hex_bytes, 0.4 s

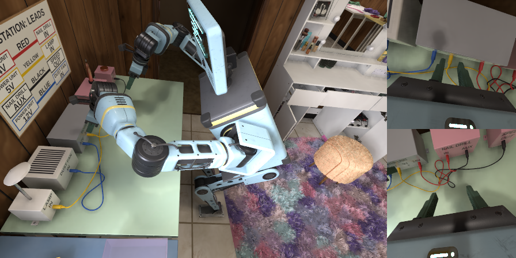R -225 556 803, -40 92 0, -3 -1 100, 70. L -344 644 577, -42 91 -1, -3 0 100, 30. Base. Camera 729, 10 72 69, 99 -14 0

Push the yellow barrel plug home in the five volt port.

8008008008008008005E078F7EF9677E6817812C78800800800
